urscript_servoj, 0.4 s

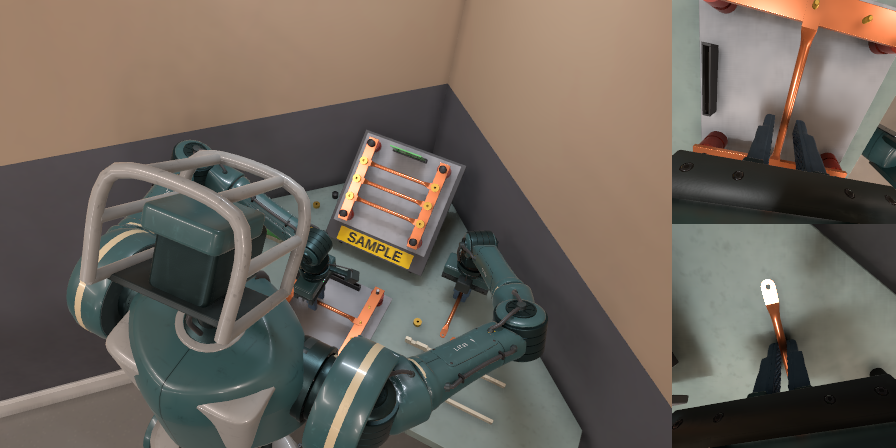R joints 81 36 -109 66 -87 64 31, 553 -272 14, 1 0 -100, 0 -100 0, 9. L joints 84 18 -109 109 77 -72 4, 350 20 58, 1 -1 -100, -100 0 -1, 24. Torso joints 485. Base. Camera -228 -315 1178, 56 28 -78, 47 -88 2
servoj([1.4074, 0.6196, -1.9080, 1.1468, -1.5157, 1.1160, 0.5348]) # right
rq_move(234) # right
servoj([1.4613, 0.3189, -1.9022, 1.9033, 1.3373, -1.2498, 0.0660]) # left
rq_move(200) # left
set_torso([0.485])
set_base([0.000, 0.000, 0.0000])

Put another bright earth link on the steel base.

servoj([1.4116, 0.6234, -1.9072, 1.1543, -1.5155, 1.1193, 0.5378]) # right
rq_move(255) # right
servoj([1.4649, 0.3224, -1.8993, 1.9057, 1.3413, -1.2523, 0.0634]) # left
